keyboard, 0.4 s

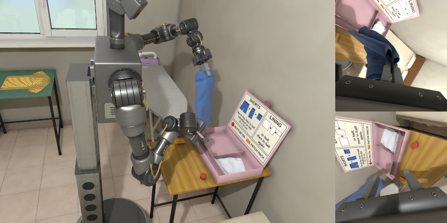R 239 749 982, 45 74 50, -50 67 -55, 67. L 268 510 1234, 42 74 -53, 45 -67 -58, 6. Base. Camera 1049, 5 53 85, 100 -9 0

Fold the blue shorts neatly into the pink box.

L> d8 f11 w2 q11 j1 x2
